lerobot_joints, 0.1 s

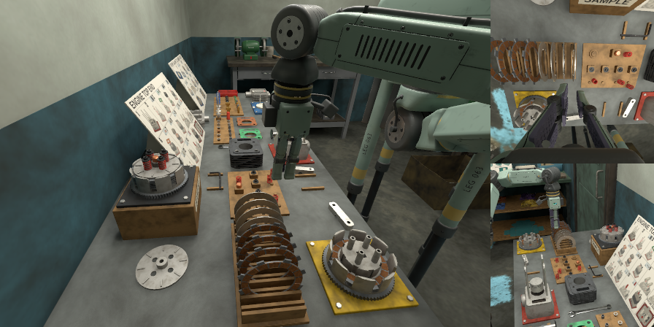R joints -47 112 68 119 -122 -94 -43, 571 -138 177, -3 -6 -100, -58 -81 6, 15. Torso joints 595. Base. Camera 903 116 431, -58 -64 -51, -75 67 1
{"j1.pos": -46.8, "j2.pos": 112.1, "j3.pos": 68.1, "j4.pos": 118.7, "j5.pos": -122.1, "j6.pos": -94.2, "j7.pos": -43.1, "grip.pos": 12, "t1.pos": 594.7, "forward.pos": 0.0, "left.pos": 0.0, "turn_left.pos": 0.0}

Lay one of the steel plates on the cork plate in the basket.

{"j1.pos": -38.2, "j2.pos": 110.4, "j3.pos": 71.8, "j4.pos": 114.5, "j5.pos": -116.2, "j6.pos": -97.1, "j7.pos": -44.9, "grip.pos": 12, "t1.pos": 594.5, "forward.pos": -0.1, "left.pos": 0.0, "turn_left.pos": 0.0}
